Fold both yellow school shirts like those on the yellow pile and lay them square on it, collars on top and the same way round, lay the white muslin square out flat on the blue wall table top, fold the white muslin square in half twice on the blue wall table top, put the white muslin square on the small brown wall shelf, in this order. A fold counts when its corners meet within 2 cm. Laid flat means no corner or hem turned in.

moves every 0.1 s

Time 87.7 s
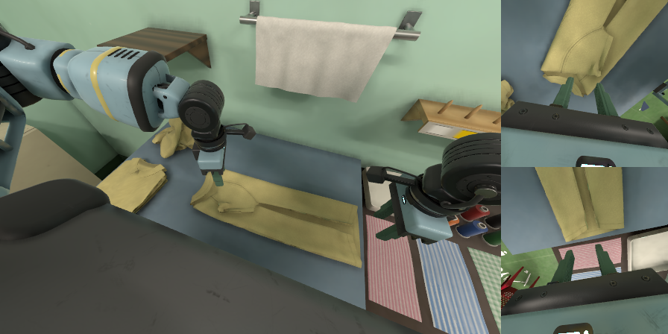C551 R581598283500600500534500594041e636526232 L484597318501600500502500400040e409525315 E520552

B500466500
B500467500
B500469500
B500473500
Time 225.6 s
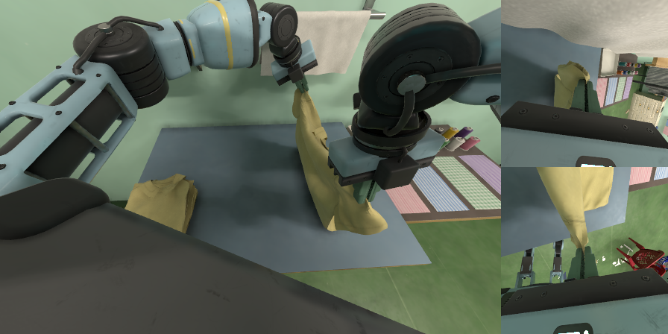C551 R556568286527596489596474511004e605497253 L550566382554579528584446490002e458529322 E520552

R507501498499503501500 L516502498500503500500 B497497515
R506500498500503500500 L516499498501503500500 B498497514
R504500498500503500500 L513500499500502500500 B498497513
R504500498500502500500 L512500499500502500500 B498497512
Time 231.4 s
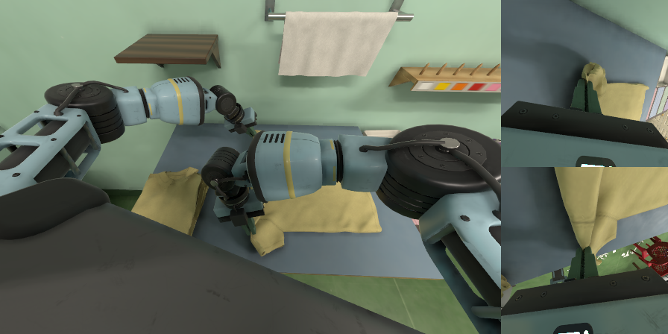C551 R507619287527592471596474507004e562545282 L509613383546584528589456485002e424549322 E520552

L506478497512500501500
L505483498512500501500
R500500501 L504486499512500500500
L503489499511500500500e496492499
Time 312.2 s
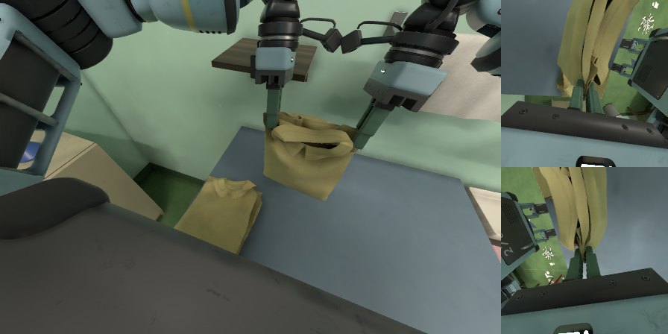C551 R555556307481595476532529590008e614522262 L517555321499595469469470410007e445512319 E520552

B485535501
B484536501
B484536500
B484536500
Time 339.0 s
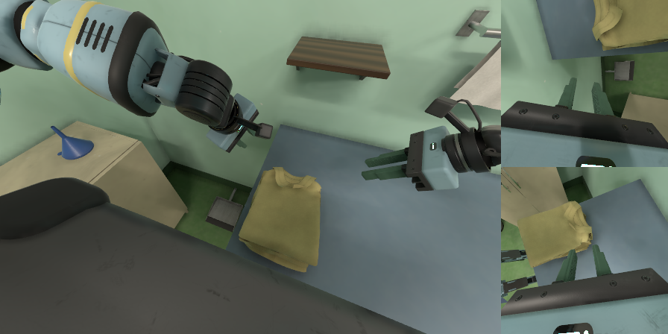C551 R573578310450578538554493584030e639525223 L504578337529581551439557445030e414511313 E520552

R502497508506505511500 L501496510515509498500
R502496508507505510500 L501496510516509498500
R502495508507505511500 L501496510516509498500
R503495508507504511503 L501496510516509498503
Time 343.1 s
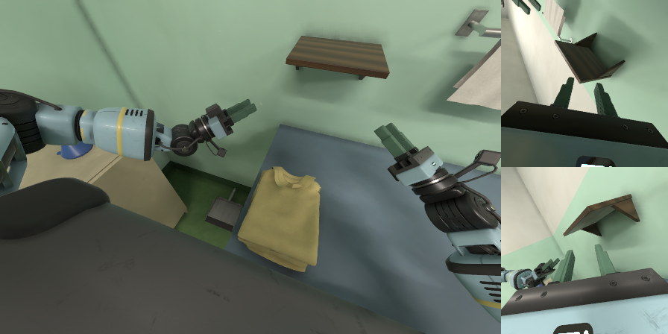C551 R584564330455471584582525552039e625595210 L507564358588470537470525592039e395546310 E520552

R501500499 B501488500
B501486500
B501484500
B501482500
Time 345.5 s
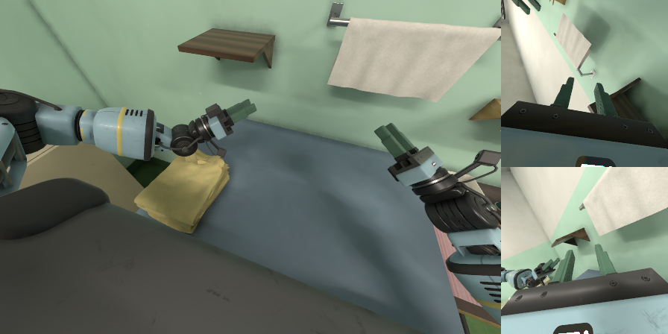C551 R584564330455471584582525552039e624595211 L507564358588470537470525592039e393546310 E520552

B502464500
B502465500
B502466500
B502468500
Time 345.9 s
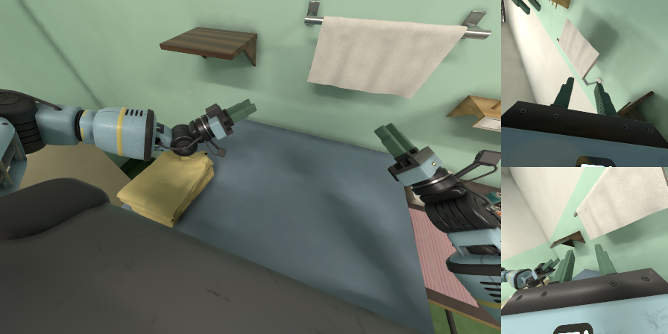C551 R584564330455471584582525552039e624595211 L507564358588470537470525592039e393546310 E520552

B502470500
B501471500
B501473500
B501476500
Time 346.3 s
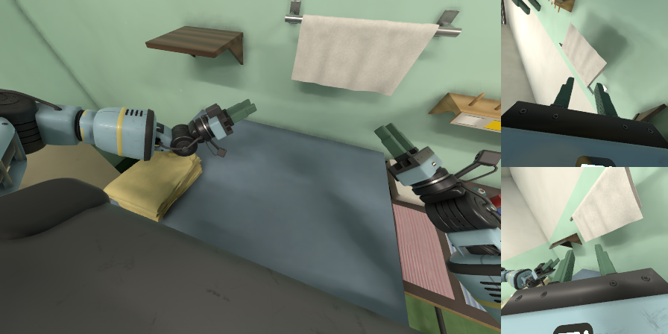C551 R584564330455471584582525552039e624595211 L507564358588470537470525592039e394546310 E520552

B501478500
B501480500
B501483500
B501485500
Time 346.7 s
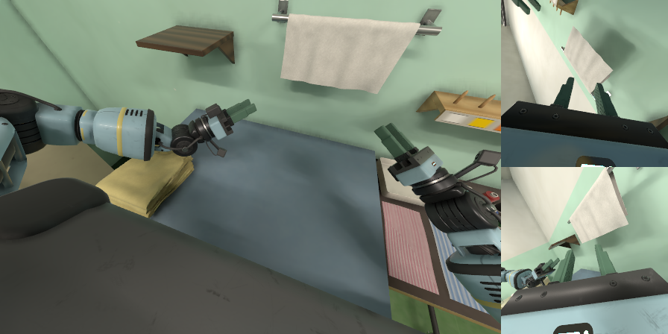C551 R584564330455471584582525552039e625595210 L507564358588470537470525592039e394546310 E520552

B501488500
B501491500
B501493500
hold
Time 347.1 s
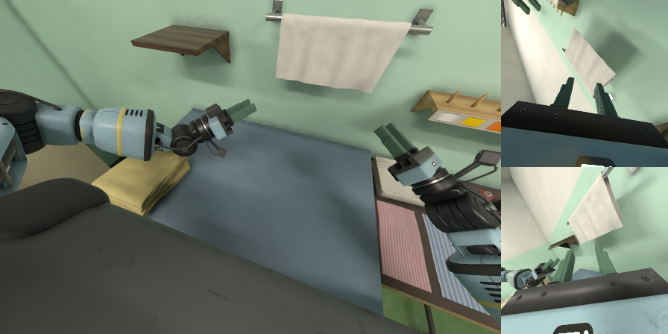C551 R584564330455471584582525552039e625595210 L507564358588470537470525592039e395546310 E520552

hold
hold
hold
hold
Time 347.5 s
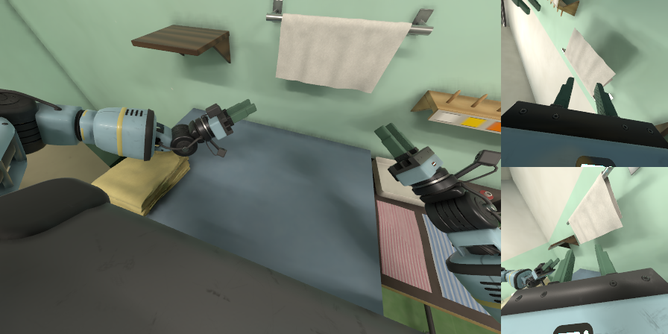C551 R584564330455471584582525552039e626595210 L507564358588470537470525592039e395546310 E520552

hold
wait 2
E495498
E476490
E449478
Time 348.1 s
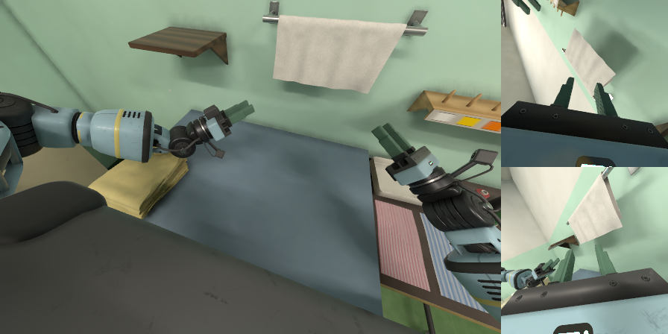C551 R581564332453471583580525554039e626595213 L504564358587470539468525591039e393546307 E519551

E428469
E427469
E448478
hold
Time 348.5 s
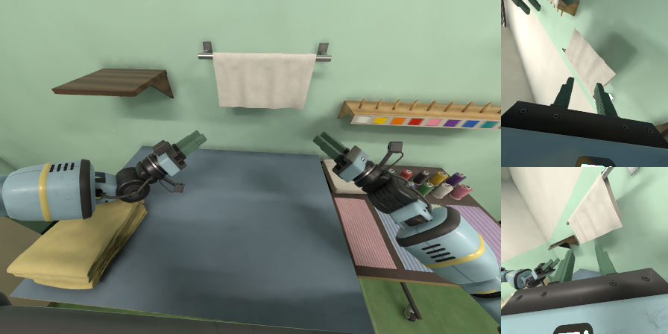C543 R549567348431471566562525575039e626598247 L468567351572470562443525578039e376549270 E502544

hold
hold
hold
hold
hold
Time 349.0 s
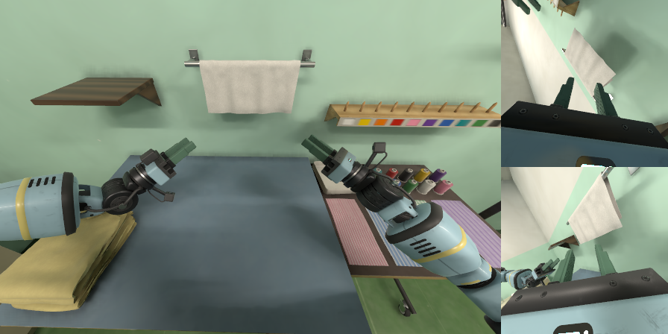C543 R545567349429471564559525577039e625598251 L463567349570470565440525576039e375549265 E500543

R501500507 L499499507
R501500516500500500503 L499498516500500500503
R501500522 L499498522
R502500524 L499498524
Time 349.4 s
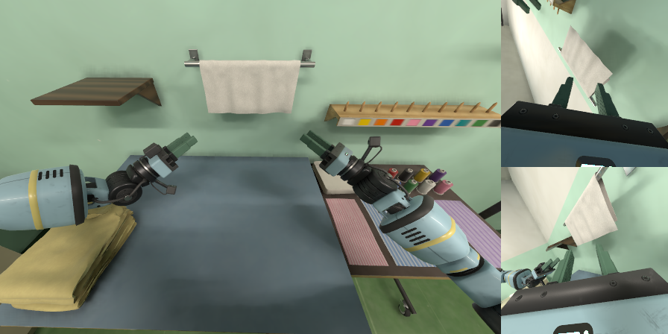C543 R546567356429471564559525577042e623597255 L463566356570470565440525576042e377549268 E500543

R503500526 L498497526
R502500527 L498497527
R502500528 L498497528e515496517
R503500528 L498497528
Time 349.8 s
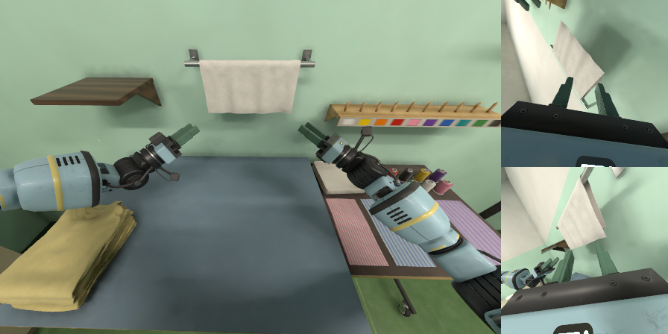C543 R547567368429471564559525577042e619595263 L462565368570470564441525576042e383548275 E500543

R503500527 L498497527
R502499525500501500503 L498497525500500500503
R502500521 L498498522
R502500517 L498498517
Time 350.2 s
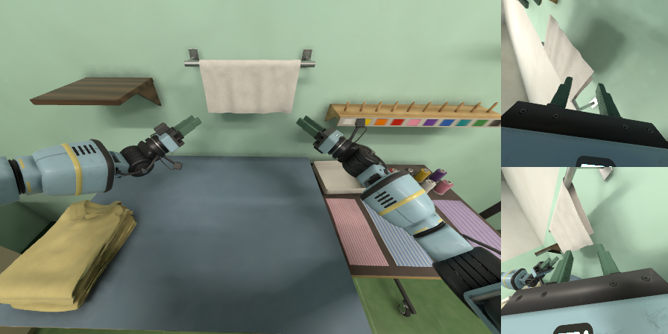C543 R548567378429470564559525577045e613593271 L461564378571470564441525577045e389548281 E500543

R501500510 L499499510
hold
hold
hold
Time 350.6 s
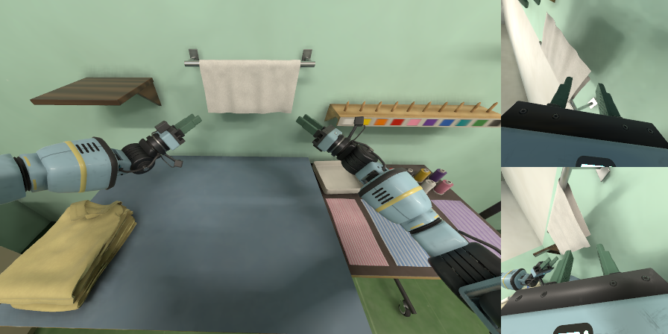C543 R548567380429471564559525577045e612592273 L461563380571470564441525577045e390548282 E500543

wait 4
R501500501
hold
R500500500
hold
hold
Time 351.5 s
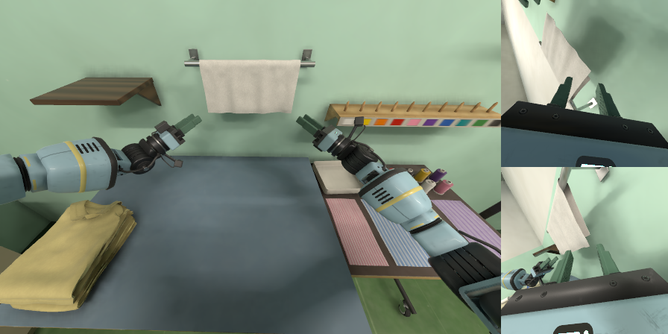C543 R548567380429471564559525577045e612592273 L461563380571470564441525576045e390548282 E500543

R493498505 L507498506
R486496511 L514496512
R484496512 L516495514
R486496511 L513496512
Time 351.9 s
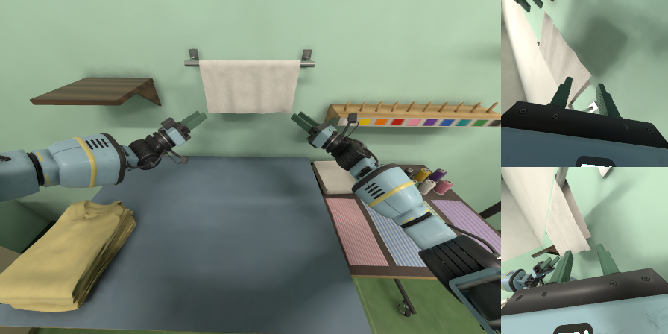C543 R543565384429470564559525577045e608591276 L466562384571470564441525577045e395548285 E500543

R487496509 L512496510
R488496507500500500497 L511497508500499500497
R490498507 L511497507
R490497506 L510497507500500500500
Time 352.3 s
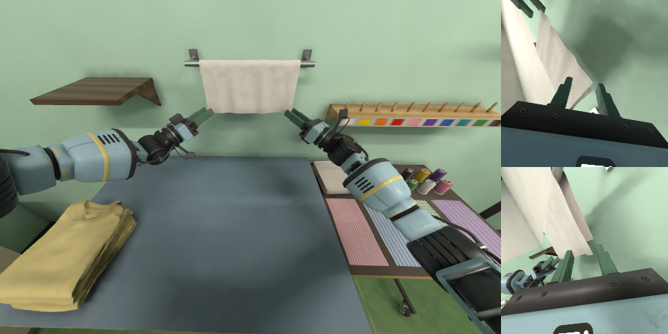C543 R538564387429470564559525577042e603590280 L471560388570470565440525576045e399548288 E500543

R491497505 L509497505
R493498504 L507498503e507497504
R496499502 L504499502
hold
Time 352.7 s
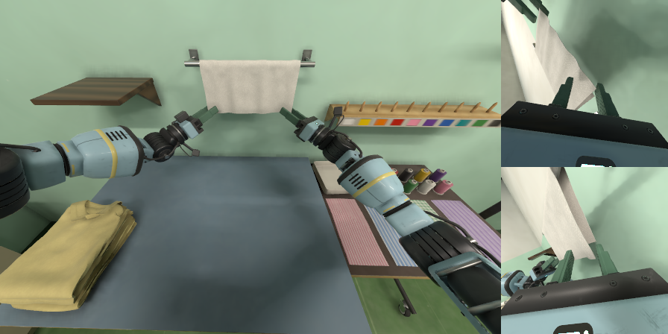C543 R535563389429470564559525577042e600589282 L474560390570470564441525576042e403548290 E500543

hold
R500500500
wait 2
R500500500500500500493 L500500500500500500493
hold
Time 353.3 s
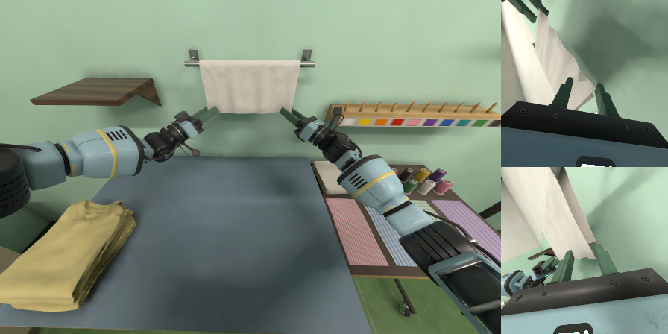C543 R535563389429470564559525577036e600589282 L474560390570470565441525576041e403548290 E500543

hold
hold
R500500500500500500493 L500500500500500500493
hold
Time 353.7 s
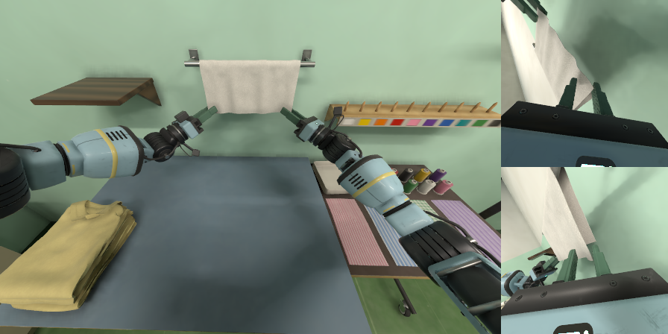C543 R535563389429470564559525577028e600589282 L474560390570470565441525576028e403548290 E500543

hold
hold
R499500500500500500493 L501500500500500500493
hold
hold
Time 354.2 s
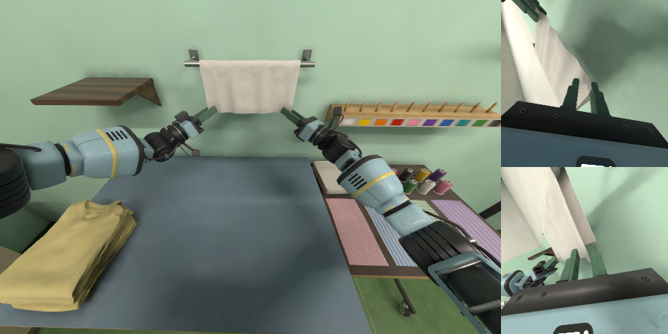C543 R535563389429470564559525577021e600589282 L474560390570470565441525576021e403548290 E500543

hold
R500500500500500500493 L500500500500500500493
hold
hold
hold
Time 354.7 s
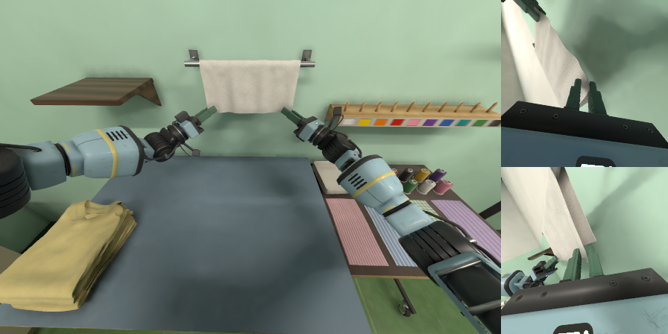C543 R535563389429470564559525577014e600589282 L474560390570470565441525576014e403548290 E500543

R500500500500500500493 L500500500500500500494
R500500500500500500495
L501500500
hold
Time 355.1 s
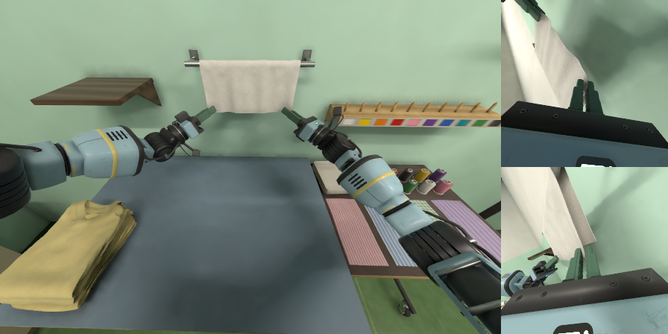C543 R535563389429470564559525577008e600589282 L474560390570470565441525576006e403548290 E500543

R499500500500500500495 L500500500500500500495
L500500500
R499500500500500500495
R500500500
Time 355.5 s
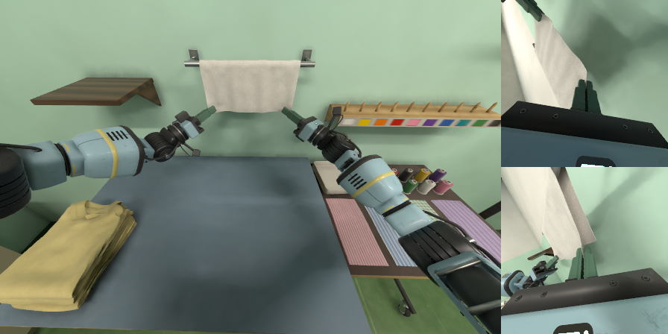C543 R535563389429470564559525576002e600589282 L474560390570470565441525576002e403548290 E500543

hold
hold
hold
hold
R500499496495500500500 L500500495495500500500
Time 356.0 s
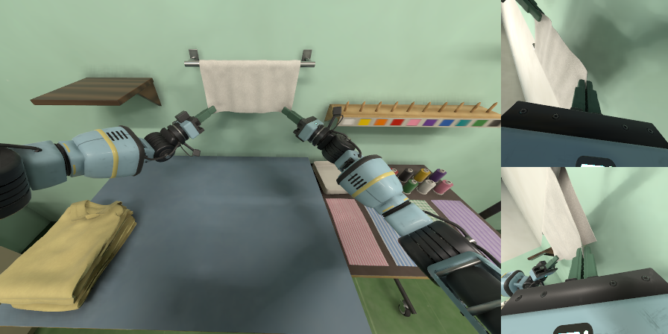C543 R535563389429470564559525577002e600589282 L474560390570470565441525576002e403548290 E500543

R500499492490500500500 L500499491490500500500
R501497489488500500500 L499497488488500500500
R500498488487499500500 L499498487488500500500
R500499488487499500500 L500498488488500500500
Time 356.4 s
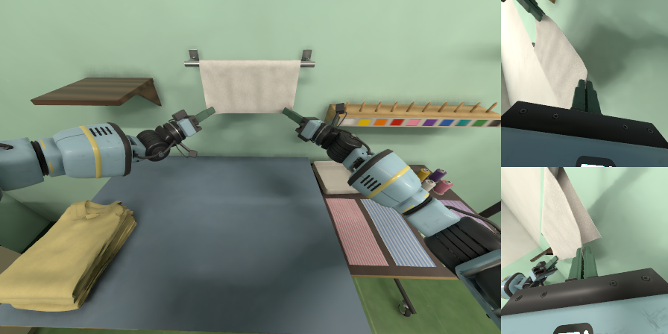C543 R535562385429481568559538571002e611582281 L474559385570481569440538571002e396543286 E500543

R500499488488500499500 L500498487488500500500
R500498487488500499500 L500498486487500500500
R499497485487500500500 L499497485487501500500
R499497484486500500500 L500497485487501500500e490484490
